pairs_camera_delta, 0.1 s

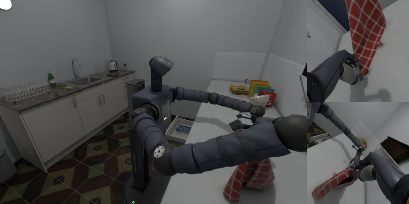R 359 136 473, 23 74 63, 38 -66 64, 0, tips 15 38 125, 22 52 126, 1 52 127, -12 47 121, -28 48 110. L 570 271 769, 1 92 39, 7 -39 92, 29, tips 15 -25 124, 21 -68 125, 4 -68 125, -13 -69 122, -28 -70 109. Base. Camera 1525, -1 -91 -41

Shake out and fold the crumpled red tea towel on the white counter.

R: position x=+0 y=+0 z=+0 thumb thumb_x=+3 thumb_y=+32 thumb_z=-15 index index_x=-3 index_y=-18 index_z=-8 middle middle_x=+3 middle_y=-11 middle_z=-6 ring ring_x=+0 ring_y=+0 ring_z=+0 little little_x=+0 little_y=+0 little_z=+0 | L: position x=+6 y=+37 z=-9 rotation rx=-0.7 ry=-2.2 rz=-1.3 grip=+1 thumb thumb_x=+0 thumb_y=+0 thumb_z=+0 middle middle_x=+0 middle_y=+0 middle_z=+0 ring ring_x=+0 ring_y=+1 ring_z=+0 little little_x=+0 little_y=+0 little_z=+0 | base forward=+0 left=+0 turn_left=+0.0
